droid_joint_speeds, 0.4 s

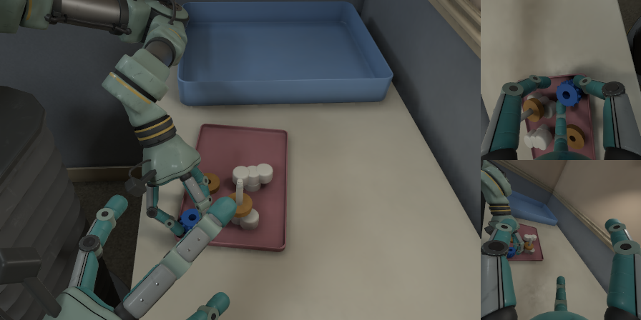R joints 29 33 -7 124 -108 70 -133, 476 -94 270, 37 93 -7, 93 -37 1, 142, tips 0 -82 147, 71 41 147, -71 41 147. L joints 56 44 -73 135 -164 94 -102, 431 93 40, 42 -35 -84, -88 -39 -28, 44, tips 0 31 147, 23 -13 145, -28 -16 146. Torso joints 281. Camera 553 -290 594, -9 69 -72, 99 16 3

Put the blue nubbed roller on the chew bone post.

[0.00, 0.00, 0.00, 0.00, 0.00, 0.00, 0.00, 0.00, 0.000, 0.000, 0.000, 0.000, 0.000, 0.000, 0.000, 0.000, 0.000, 0.28, 0.17, 0.21, -0.01, 0.48, 0.02, -0.17, 0.80, 0.000, -0.006, -0.002, -0.003, 0.004, -0.001, 0.006, 0.000, -0.002, 0.000]
